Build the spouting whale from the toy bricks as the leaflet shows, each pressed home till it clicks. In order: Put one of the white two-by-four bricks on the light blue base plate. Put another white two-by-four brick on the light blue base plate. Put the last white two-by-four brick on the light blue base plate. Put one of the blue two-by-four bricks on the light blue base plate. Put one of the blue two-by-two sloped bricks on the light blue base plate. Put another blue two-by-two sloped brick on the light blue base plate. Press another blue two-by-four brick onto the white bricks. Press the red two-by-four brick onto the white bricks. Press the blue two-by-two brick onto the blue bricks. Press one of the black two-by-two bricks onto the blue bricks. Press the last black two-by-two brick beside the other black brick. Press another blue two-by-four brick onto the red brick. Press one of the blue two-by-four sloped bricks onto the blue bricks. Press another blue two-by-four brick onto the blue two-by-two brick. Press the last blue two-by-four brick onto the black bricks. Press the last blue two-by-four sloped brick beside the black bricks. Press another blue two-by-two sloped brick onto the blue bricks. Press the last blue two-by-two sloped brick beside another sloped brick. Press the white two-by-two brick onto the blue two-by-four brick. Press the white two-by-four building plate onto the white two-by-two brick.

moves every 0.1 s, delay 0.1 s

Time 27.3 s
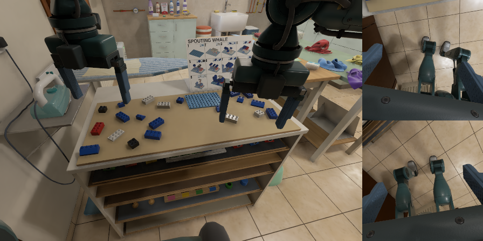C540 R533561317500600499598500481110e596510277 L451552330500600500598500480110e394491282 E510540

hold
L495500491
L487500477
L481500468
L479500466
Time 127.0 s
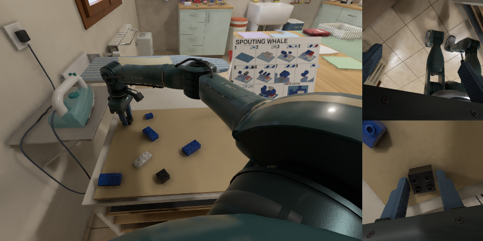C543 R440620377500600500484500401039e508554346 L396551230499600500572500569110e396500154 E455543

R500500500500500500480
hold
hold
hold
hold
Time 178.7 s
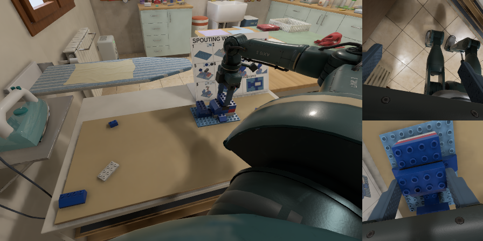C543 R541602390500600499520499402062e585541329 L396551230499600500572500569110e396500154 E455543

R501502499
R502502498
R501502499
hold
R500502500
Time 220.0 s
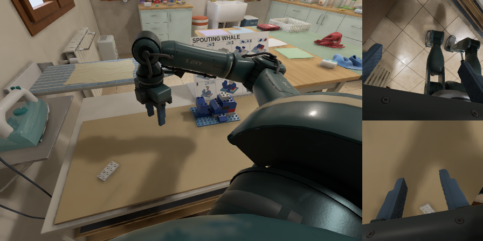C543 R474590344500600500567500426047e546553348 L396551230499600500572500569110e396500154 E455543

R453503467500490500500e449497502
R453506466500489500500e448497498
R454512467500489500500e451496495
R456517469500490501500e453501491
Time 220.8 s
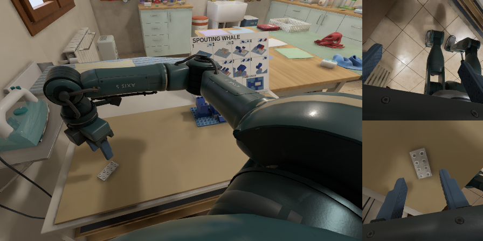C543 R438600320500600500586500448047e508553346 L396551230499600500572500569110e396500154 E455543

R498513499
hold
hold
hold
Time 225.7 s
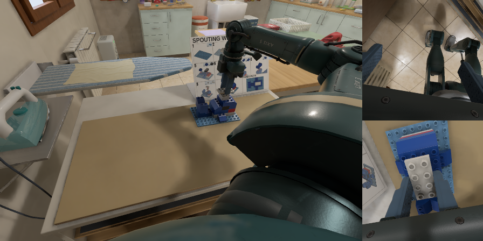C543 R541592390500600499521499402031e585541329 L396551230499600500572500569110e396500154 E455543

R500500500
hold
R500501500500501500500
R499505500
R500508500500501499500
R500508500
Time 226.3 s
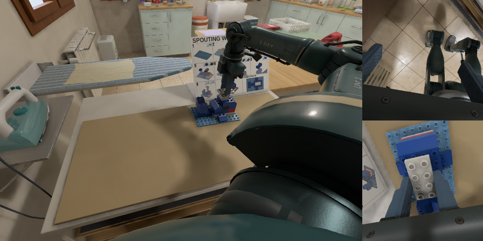C543 R541593390500600500520500402031e585541329 L396551230499600500572500569110e396500154 E455543

R500508500
R500511499
R500513499
hold
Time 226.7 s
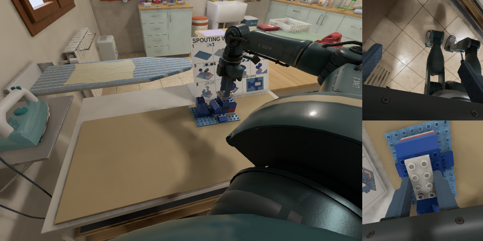C543 R541596391501600500519500402031e585541330 L396551230499600500572500569110e396500155 E455543

hold
hold
R500505500
R500501500499500500511
hold
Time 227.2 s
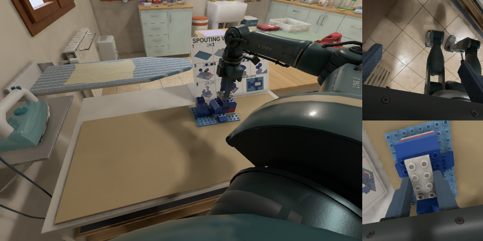C543 R541596391501600500519500402031e585541330 L396551230499600500572500569110e396500155 E455543

R500500499
hold
R500498500
R500491501
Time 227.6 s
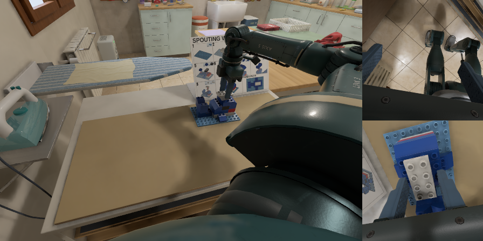C543 R541596390501600500519499402042e585541329 L396551230499600500572500569110e396500154 E455543

R499481500500499501540
R500470498500499501540
R500463495500500500540
R499461486500500500540
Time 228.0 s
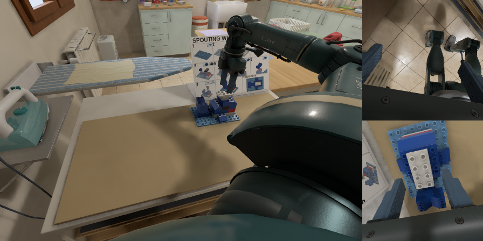C543 R541586390500600500520500402058e585541329 L396551230499600500572500569110e396500154 E455543

R498465475500500500540
R498475464500500500539e515496486
R497487457e519497481
R497496458e517498481
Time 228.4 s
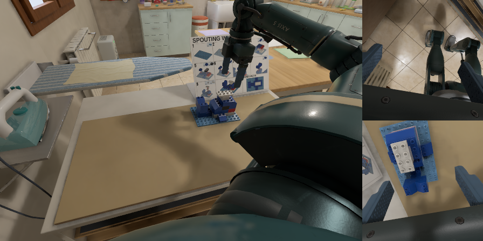C543 R540573378500600501520501402094e588539326 L396550230499600500572500569110e396500154 E455543

R497500463e515499482
R498501471
R499501479
R499500489
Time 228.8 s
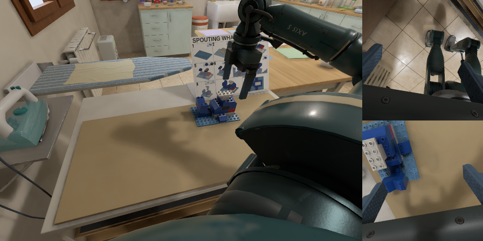C543 R539573364500600501520501402110e594538318 L396551230499600500572500569110e396500154 E455543

hold
hold
hold
hold
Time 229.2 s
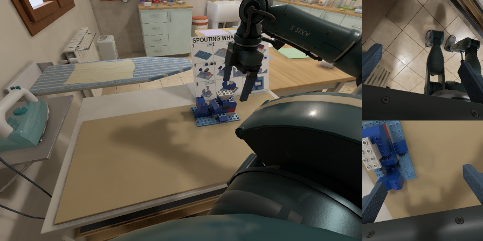C543 R539573362500600500520500402110e595538317 L396551230499600500572500569110e396500154 E455543

hold
hold
hold
hold
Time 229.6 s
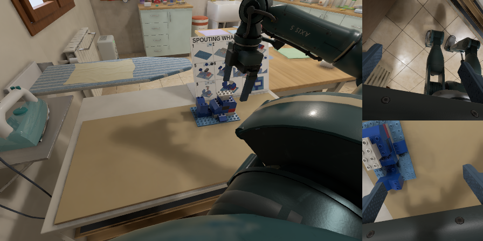C543 R539573362500600500520500402110e595538317 L396551230499600500572500569110e396500154 E455543

hold
hold
hold
hold
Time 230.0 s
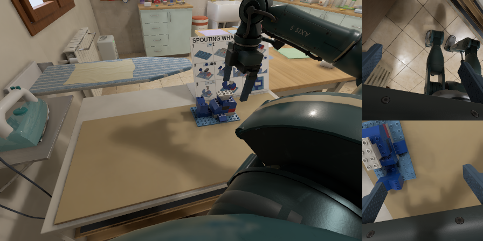C543 R539573362500600500520500402110e595538317 L396551230499600500572500569110e396500154 E455543

done
